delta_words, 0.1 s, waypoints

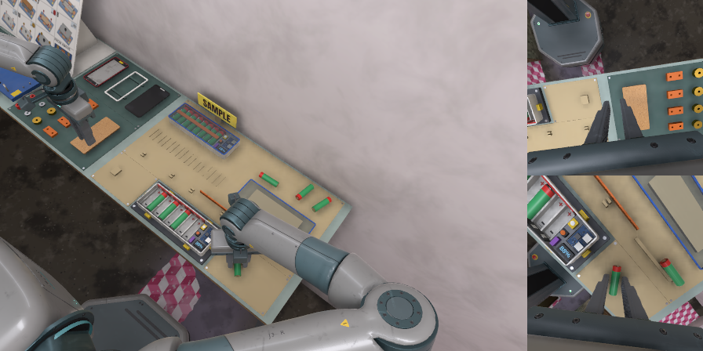R 19 926 312, 0 100 0, 100 0 6, 27. L -424 858 639, 0 100 0, -80 0 60, 22. Base. Camera 949, 8 84 53, 100 -9 0

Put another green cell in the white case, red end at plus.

R down 2 tipaway 0 close 17 L right 0 ccw 1 B500500500
